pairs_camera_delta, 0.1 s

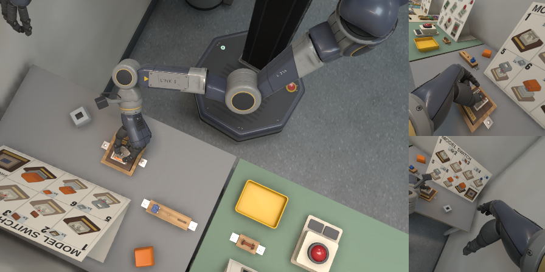R -376 -290 903, 0 18 98, -53 84 -15, 96, tips 15 -12 123, 21 106 124, 4 106 125, -13 107 122, -28 104 102. L -232 51 1107, -51 60 61, -69 -71 12, 7, tips 15 -31 125, 15 -63 126, 7 -44 68, -10 -41 61, -22 -40 55. Base. Camera 1171, 0 -18 -98

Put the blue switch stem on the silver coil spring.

R: position x=+1 y=+1 z=+0 rotation rx=+0.0 ry=-0.1 rz=+0.0 | L: position x=+26 y=+33 z=-13 rotation rx=-0.5 ry=+0.1 rz=+5.6 grip=-1 thumb thumb_x=+0 thumb_y=+1 thumb_z=+0 index index_x=+0 index_y=+1 index_z=+0 middle middle_x=+0 middle_y=+2 middle_z=+3 ring ring_x=+0 ring_y=+0 ring_z=+1 little little_x=+0 little_y=+0 little_z=+3 | base forward=+0 left=+0 turn_left=+0.0
